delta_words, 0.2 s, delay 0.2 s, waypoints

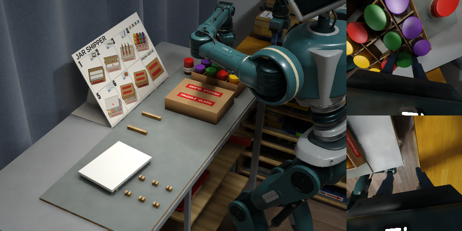R 435 995 1946, 0 100 0, 51 0 86, 60. L 202 1022 1871, 0 100 0, -25 0 97, 41. Base. Camera 1120, 0 58 82, 100 0 0

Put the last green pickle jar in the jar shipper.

R right 0 tipaway 0 L down 13 tipaway 0 open 6 B500500500
